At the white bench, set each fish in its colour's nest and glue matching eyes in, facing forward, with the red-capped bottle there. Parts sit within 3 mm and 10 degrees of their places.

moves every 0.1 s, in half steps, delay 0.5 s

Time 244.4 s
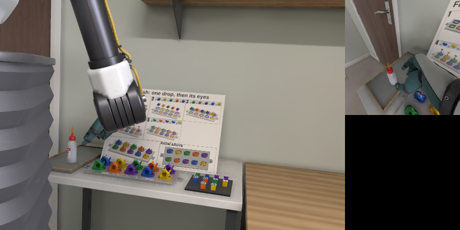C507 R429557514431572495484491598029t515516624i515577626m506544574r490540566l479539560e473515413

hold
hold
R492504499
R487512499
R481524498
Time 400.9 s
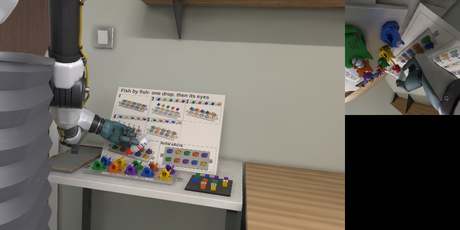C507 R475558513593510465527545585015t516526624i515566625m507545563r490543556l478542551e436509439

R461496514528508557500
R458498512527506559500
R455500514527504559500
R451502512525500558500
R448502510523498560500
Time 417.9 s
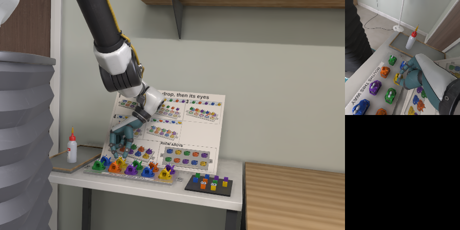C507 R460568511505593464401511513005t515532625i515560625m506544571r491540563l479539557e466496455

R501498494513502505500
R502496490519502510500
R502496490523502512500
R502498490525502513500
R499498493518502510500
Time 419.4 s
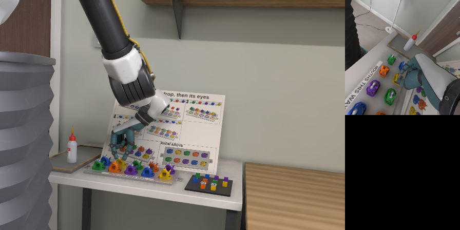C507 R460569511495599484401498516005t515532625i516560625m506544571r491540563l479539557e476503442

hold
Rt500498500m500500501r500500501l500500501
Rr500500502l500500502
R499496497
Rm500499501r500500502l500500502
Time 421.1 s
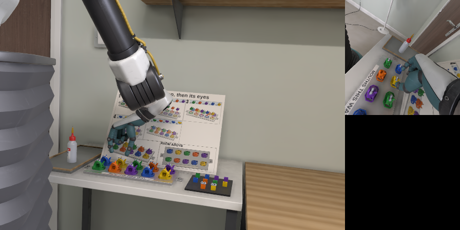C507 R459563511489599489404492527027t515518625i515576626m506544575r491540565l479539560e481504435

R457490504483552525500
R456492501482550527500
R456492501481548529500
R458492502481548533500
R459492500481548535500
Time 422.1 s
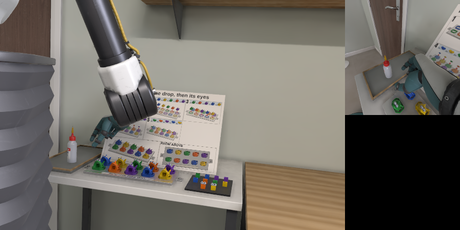C507 R435558514440579489468489594029t515517625i515577626m506544575r491540565l479539560e479512419

R491496501496510509500
hold
R498498499
hold
hold
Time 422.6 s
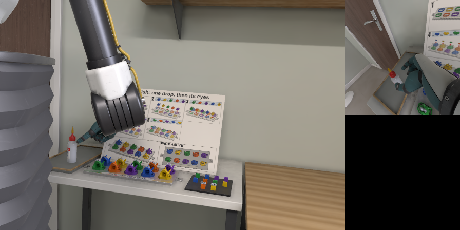C507 R427556514419559501501498600029t515517625i515577626m506544575r491540565l479539560e474515410

R494504499
R487512499
R481522498
R475530498
R472534499
R474532500
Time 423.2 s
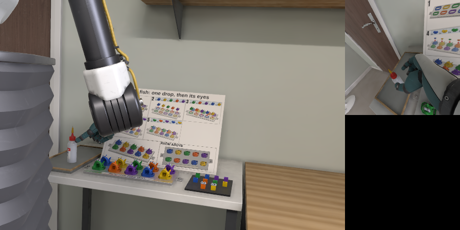C507 R426556514418557503504500600029t515517625i515577626m506544575r491540565l479539560e473516409

R480524500
R487514501
hold
R496500498
hold
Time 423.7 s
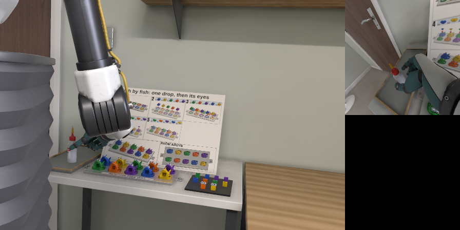C507 R421563514418557503503500600029t515517625i515577626m506544575r491540565l479539560e467517410

R498498499t500506500i500493500
hold
Rt500506500i500493500
Rt500505500i500493500
Rt500505500i500493500
Rt500505500i501493500
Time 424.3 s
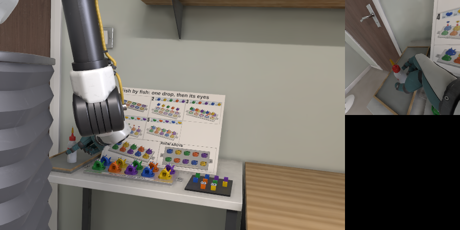C507 R419566514418557503504500600029t515517625i515577626m506544575r491540565l479539560e464517411

Rt500501499i500496499
Rt500506498i501493498m500500499l500500499
Rt501510497i502489496m500500497r499500497l500500497
Rt501512497l501500497
Rt501511498i501491498m500500497
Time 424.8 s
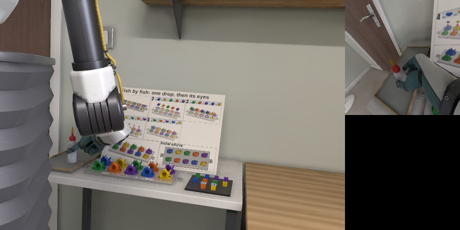C507 R419566514418557503504500600016t515524625i515567626m506544574r491540565l479539560e464517411

Rt501510498m500500497r500500497l501501498
Rm500500497l501500498
Ri501490497m500500497r500500497l500500498
Rm500500497r500501497l500500498
R498496499
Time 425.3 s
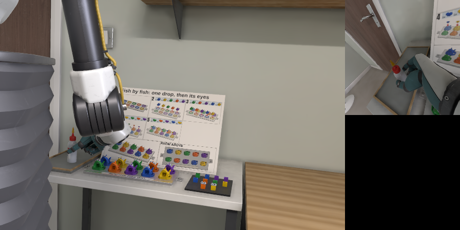C507 R419566514418557503504500600014t515525624i516564625m507544572r490540563l479539557e464517411

R498488499m500500497r500501497l500501498
R501480498501498498500
R507468499502496490500m500500497r500501498l500501498
R515460500504492480500
R530458500508486466500
R544464499511480455500m500501499r500501499l500501499
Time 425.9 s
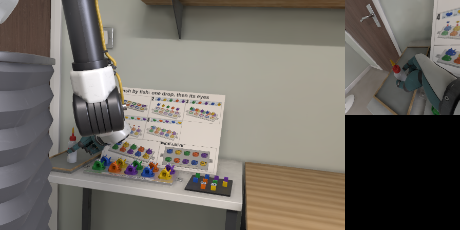C507 R419566514418557503504500600014t515525624i515565625m507544567r490541559l479540554e464517411

R555470497509480447500
R564474497509482443500
R574478494505488441500
R582484491502492440500
R590490488497496440500
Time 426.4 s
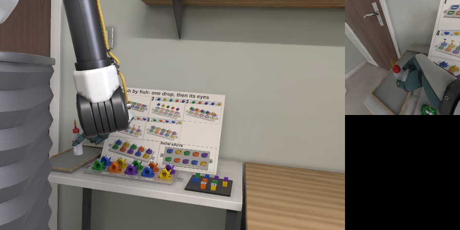C507 R424558514429570500496496600014t515525624i515565625m507544564r490542556l478541551e466517410

R593496485493502440500
R594502483487506443500
R596504480485510444500
R594504477485514444500
R593504474482518445500
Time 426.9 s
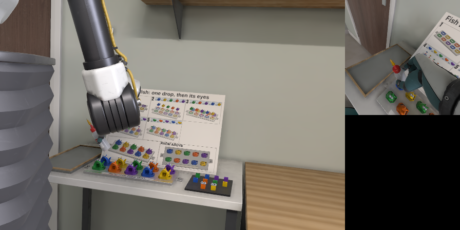C507 R445554513472596497482497598015t515525624i515565625m507545563r490542556l478542551e471516411

R590502471480520444500
R588500468478520445500
R584500466478518445500
R582498465475518446500
R577496463475518446500
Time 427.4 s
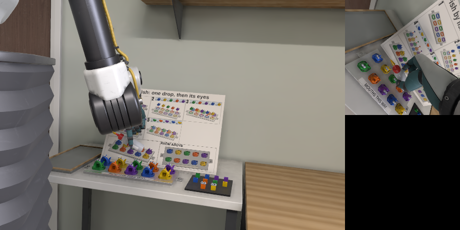C507 R471555507520597486492515599015t515525624i515565625m507545563r490542556l478542551e472515412

R573496461475516446500
R569496460473514445500
R567496461471512446500
R556496465470508448500
R547500466470504453500
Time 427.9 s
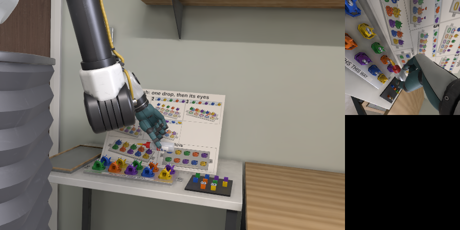C507 R495554498557574463520531593015t515525624i515565625m507545563r490542556l478542551e468516415

R528506475475502461500
R510512482481500472500
R494514493489500485500
R490512498
R491504501499500497500
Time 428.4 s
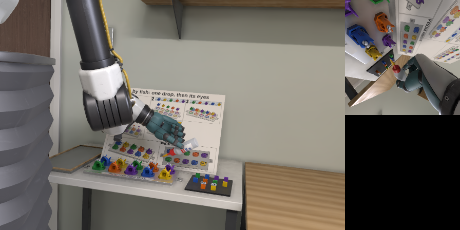C507 R512552489575535444544537582015t515525624i515565625m507545563r490542556l478542551e467516419

hold
hold
hold
R491500501
R484504502
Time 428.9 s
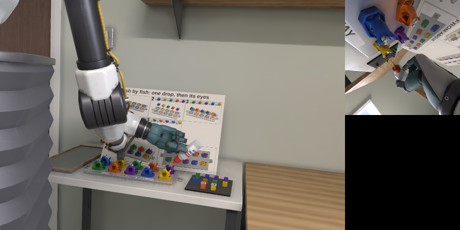C507 R515555485580510440553538576015t515525624i515565625m507545563r490542556l478542551e463516421

R484508502
R492508499
R496506498
R498504499
hold
hold
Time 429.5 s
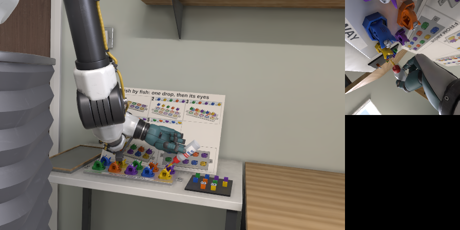C507 R514555485580509440553538576015t515525624i515565625m507545563r490542556l478542551e462516422

hold
R501490498
R500482500501500503500
R496474505505496509500
R485472511513494516500
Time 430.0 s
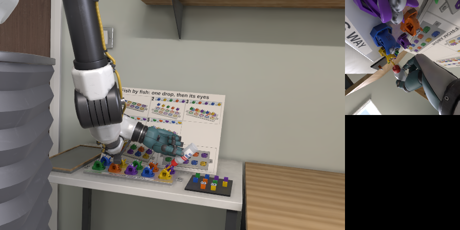C507 R513558485580509440553538576015t515525624i515565625m507545563r490542556l478542551e461516423

R464478519521490528500
R443486528527486540500
R426492532530482547500
R420494535531480550500
R415496536531478550500
R413498535528478551500
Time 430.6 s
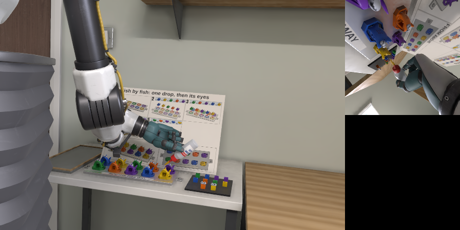C507 R512554487580516443549538579015t515525624i515565625m507545563r490542556l478542551e462516420

R411496532528478551500
R411494532526480552500
R407496530525480554500
R407494530524482556500
R409494524522484555500
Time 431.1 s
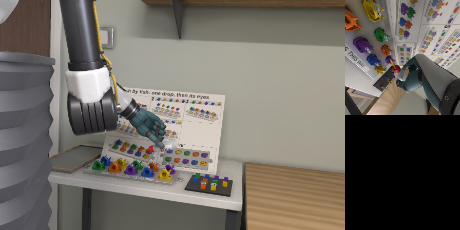C507 R494554496572559464521530593015t515525624i515565625m507545563r490542556l478542551e460518412

R409494524519484558500
R410496523516486559500
R411496521513488562500
R414498518508492562500
R419500516504496562500
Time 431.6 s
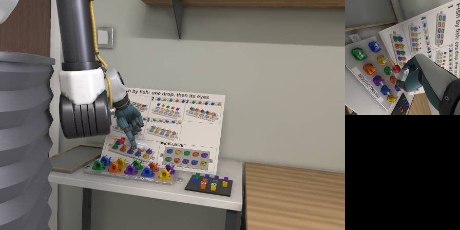C507 R470555505540591493494511599015t515525624i515565625m507545563r490542556l478542551e458519407

R427506514498500562500
R433510510493502562500
R438512508489506563500
R447514506487510562500
R455518505484514558500
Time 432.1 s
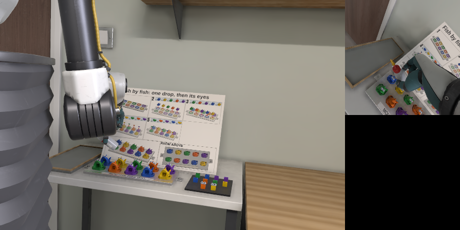C507 R445554511490599508482491598015t515525624i515565625m507545563r490542556l478542551e461518405

R462522501482516553500
R471528501484514543500
R482534501487510529500
R491530501494504515500
R496522498
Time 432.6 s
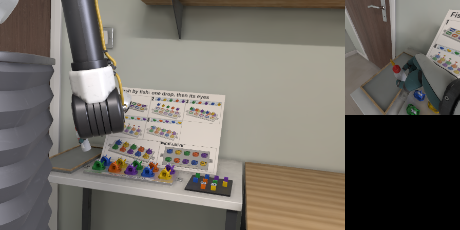C507 R426556514440580504492489599015t515525624i515565625m507545563r490542556l478542551e464518408

R498510499500500500500
R498504499
hold
hold
hold
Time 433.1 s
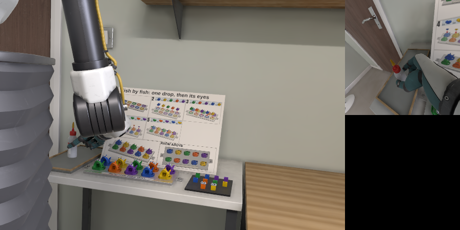C507 R419563514418557503503500600015t515525624i515565625m507545563r490542556l478542551e464517410

R498498499
R498500499
R498504499
R498506499
R498506499
R498504499t501507499i501493499
Rt500502500i500498500
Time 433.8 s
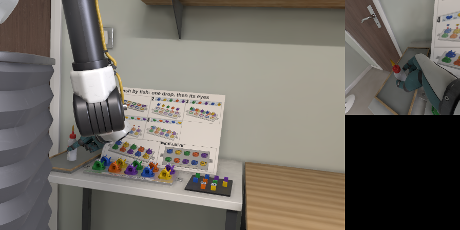C507 R419564514418557503503500600015t515525624i515565625m507545563r490542556l478542551e464517411

Rt500499500i500501500
Rt500497500i500503500
Rt500495500i500505500
Rt500490500i500512500m500499505r500500503l501498504
Rt500494500i500509500m500498507r500499503l500499503
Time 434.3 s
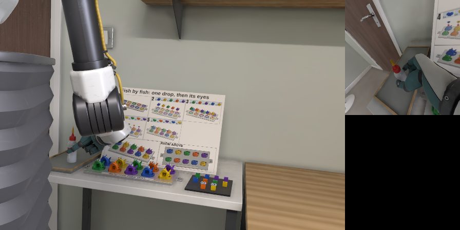C507 R419566514418557503503500600015t515525624i515565625m507545563r490542556l478542551e464517411

Rm500498508r500498507l501498506
Rm499500506r500499504
Rm499501504r500499503l500500503
Rr500500502l500500502
Rm500500502l500500502
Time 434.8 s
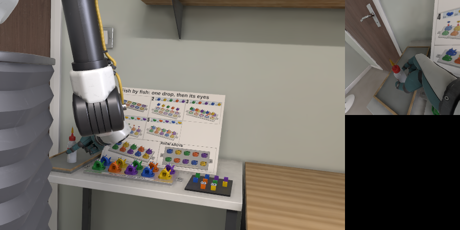C507 R419566514418557503503500600026t515518625i515574626m507544565r490542557l478541552e463517411

Rr500500502
Rr500500502
hold
Rr500500502l501499501
R503492499
R507484499
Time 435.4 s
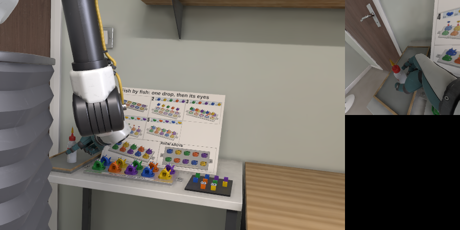C507 R419566514418557503503500600029t515516624i515577626m506543574r490541564l478540559e464517411

R518470499
R529456497501498498500
R542452494503492493500t500512500i500486500
R552460490508482486500
R565472486512470477500t500512500i501486499
R577488483516460468500t500503500i500496499
R589498475516452463500t500503499i501493498m500500499r500500499l500501499
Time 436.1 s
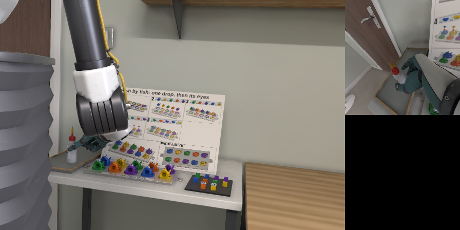C507 R421564514418557503503500600029t515516624i515577626m506543574r490540566l479539560e466517411

R595504471515450465500t500503500i500498500m500501500r499500500
R599506466514452467500t500500499i499500500
R602506465515454469500t500504499i500498499m500500499r500500499
R603506461512456472500t500502500i500501500m500499500r501500500l500499501
R604506459510458476500t500503500i500497500r500500499l500499500
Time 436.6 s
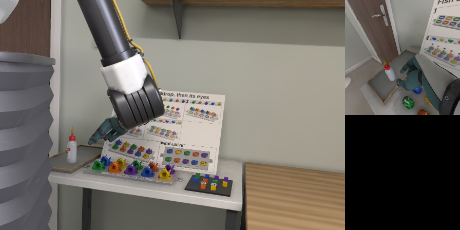C507 R438557510431572491479492597010t515528625i515563625m506543574r490540566l479539560e482511412

R603506457510460481500t501506499i501494499m500500497r500500498l500500498
R606506456510462482500t500507498i501492498m500500497r500500497l501500497
R603504457511464485500t500499501i500503501m500500501r500500501l500500501
R606504456511466485500m500500502l500500502
R606502454512468488500i499507502l500500502
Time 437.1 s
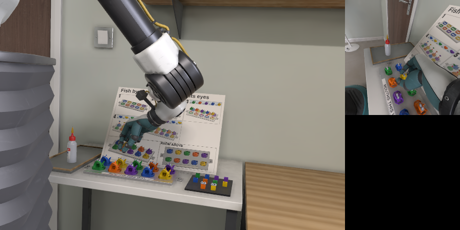C507 R463559502457588479443492582005t515532623i516559624m506544574r490540565l479539559e501499416

R605502451511470489500m500500501
R606500449513470490500
R602500448515472491500
R604500449518474493500
R598502448522474494500
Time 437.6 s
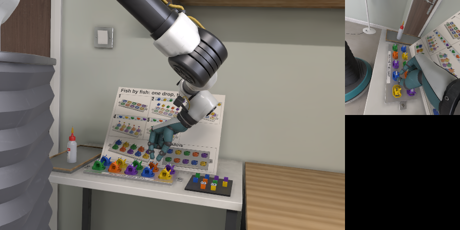C507 R494562490480595478417496556003t515534624i516560625m506543574r490540565l479539559e512487417

R588508452524478495500
R569518460522482494500
R544522473515488495500
R519522486508492497500
R504514495
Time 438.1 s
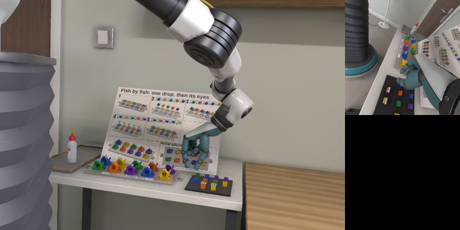C507 R522563478491599488406496534005t515533625i516561626m506543574r490540566l479539560e519477417

hold
R496496500500500500500
hold
hold
hold
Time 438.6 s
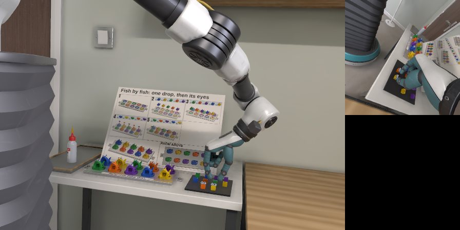C507 R536568471495600501403495522005t515533625i516561626m506543574r490540566l479539559e518477419

hold
R494494498
R493492497
hold
hold
hold
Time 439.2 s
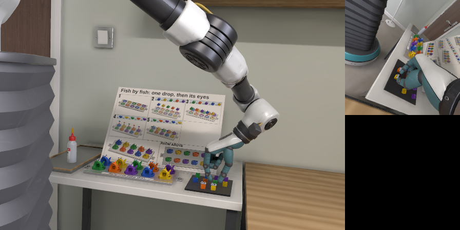C507 R536569471495600501403495522005t515533625i516561626m506543574r490540566l479539560e517479420

R497502501
R495508502
R493512501
R494510499
R496506498
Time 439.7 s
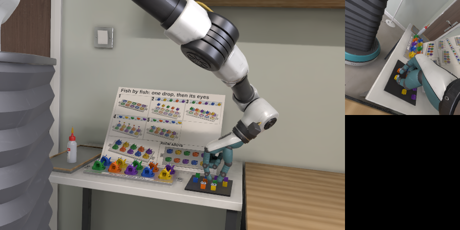C507 R535568471495600501403495522005t515533625i516561626m506543574r490540566l479539559e518478419

R494504498
hold
hold
hold
Rt500505499i500497499m500500499r500500499l500500499
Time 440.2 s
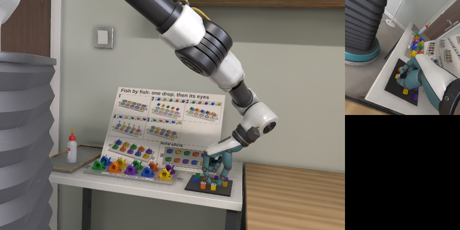C507 R535572471495600501403495522005t515533625i516561626m506543574r490540566l479539559e515481422

Rm500500498r500500498l500500498
Rm500500497
Rr500500498
Rm500500498l500501499
hold
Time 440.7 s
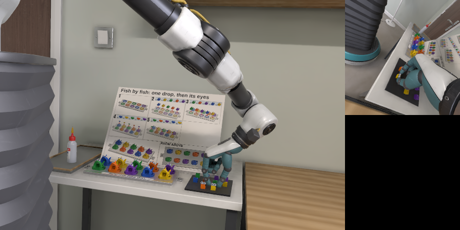C507 R535573471495600501403495522005t515532625i516561626m506543574r490540566l479539559e514482423

hold
R496492498
R496488500
R496482498
R496476498
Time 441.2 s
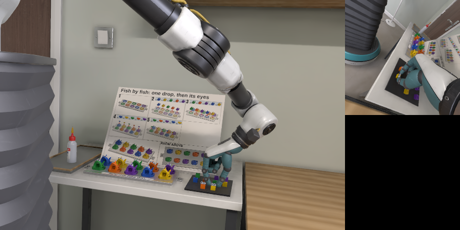C507 R535573471495600501403495522004t515533625i516560625m506543571r490540563l478540557e514482423

R496474498
R496474498
R494482498
hold
hold
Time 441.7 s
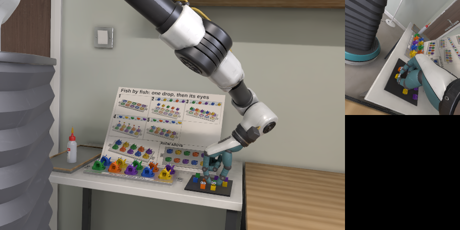C507 R535571471495600501403495522004t515533625i515561625m506544571r490540563l478540557e515481422

hold
R484490506498498499500
R468486515494496498500
R443480528491492496500
R422478536489490495500
R408478543491490492500
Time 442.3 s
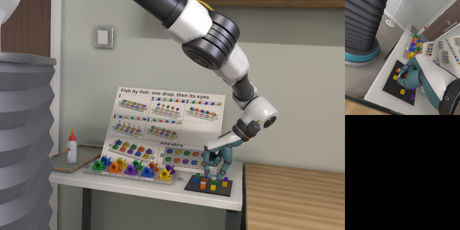C507 R535567471495600501403495522004t515533625i515561625m506544571r490540563l478540557e518478419

R403480544492494488500
R400480542495500487500
R406484538499504487500
R417498532503506488500
R440512523504506491500
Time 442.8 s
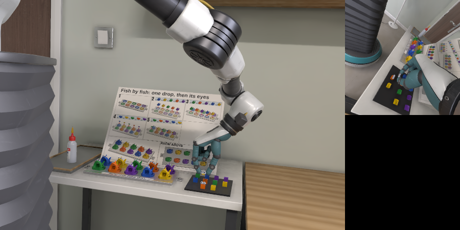C507 R525565476497600495401498517004t515533625i515561625m506544571r490540563l478540557e518477417

R465518511502506494500
R485516505
R496508500501500498500
hold
hold
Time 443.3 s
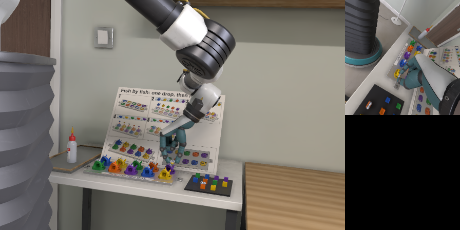C507 R503562486508599492402510517004t515533625i515561625m506544571r490540563l478540557e515484416

hold
hold
R500498500
R502498501
hold
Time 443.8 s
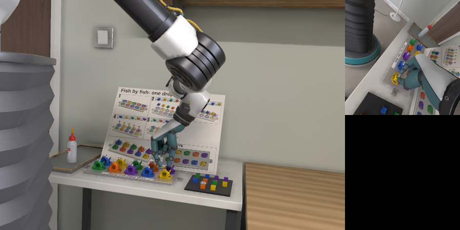C507 R498565488511599493403512519004t515533625i515561625m506544571r490540563l478540557e511489415

R500498500
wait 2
R498500504488502502500
R501504507474504504500
R500506511466504507500
R498506510466502507500
R496504505477502503500
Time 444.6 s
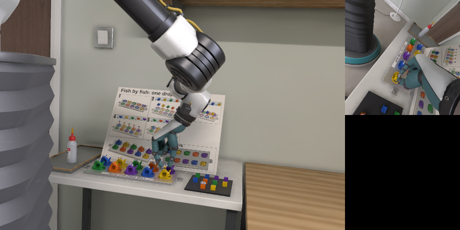C507 R499566488511599493403512519004t515533625i515561625m506544571r490540563l478540557e511489416

R496502500491500501500
R497500497
R499500497
R498500499500500500500
hold
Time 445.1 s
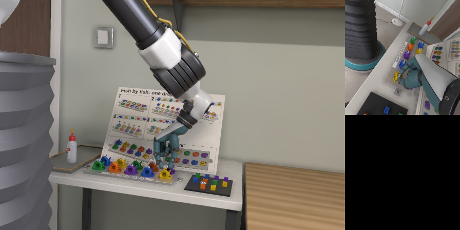C507 R499567489506596473402511519004t515533625i515561625m506544571r490540563l478540557e501495428

R497498501504500502500
R498496499507500503500
R500496496515500506500
R501496492520500509500
R502496490524500510500
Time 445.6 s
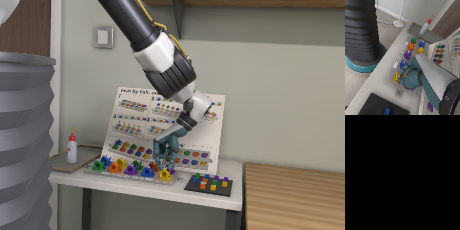C507 R499568489505595469402512518004t515533625i515561625m506544571r490540563l478540557e498495432

R501496492524500510500
R499496493517500507500
hold
hold
hold
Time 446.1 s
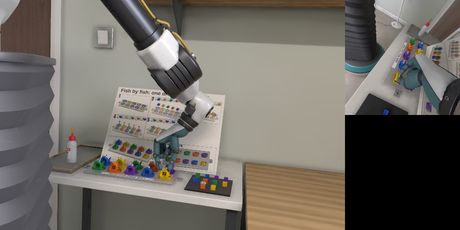C507 R499569489502597477402506519004t515533625i515561625m506544571r490540563l478540557e502494427

hold
hold
hold
R498498499502500501500
R499498497509500504500
